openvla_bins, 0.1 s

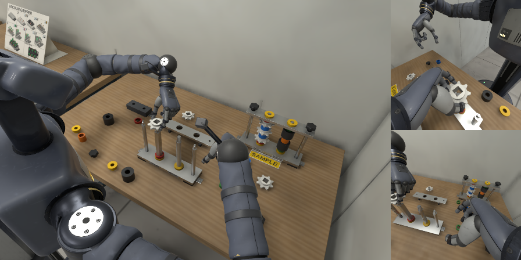R 52 71 781, -42 42 80, 59 -54 60, 41, tips 15 8 124, 15 85 125, 6 43 74, -10 40 66, -21 39 60. L -142 -28 937, -44 81 38, -56 -58 59, 33, tips 14 -14 124, 15 -78 125, 6 -45 63, -10 -43 56, -22 -42 51. Camera 849, 4 -73 -69

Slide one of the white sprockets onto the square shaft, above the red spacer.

128 128 128 128 128 128 108 128 128 128 128 128 128 128 128 128 128 128 128 128 128 128 127 133 133 128 128 128 47 128 128 128 128 128 128 128 128 128 128 128 128 128 128 128
